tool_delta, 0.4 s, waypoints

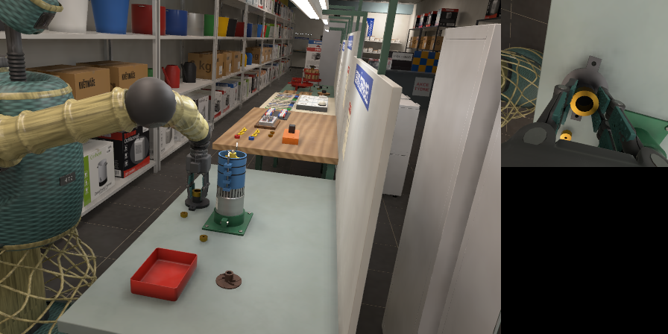R -156 572 1361, 0 100 0, 98 0 -19, 36. Base. Camera 1359, 2 32 95, 100 -7 0

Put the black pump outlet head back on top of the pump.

R493511362500500500489 B500500500
